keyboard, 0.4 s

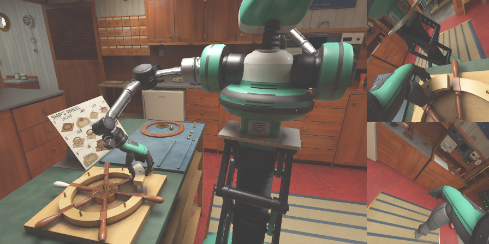R 549 87 1368, 0 100 0, 43 0 91, 96, tips 15 -12 123, 21 106 124, 4 106 125, -13 107 122, -28 104 102. L -169 451 704, 0 100 0, -96 0 -29, 29, tips 14 -24 124, 24 -68 125, 6 -69 126, -10 -43 56, -22 -42 51. Base. Camera 558, -1 34 94, 100 2 0

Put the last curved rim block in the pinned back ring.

L> f11 x15
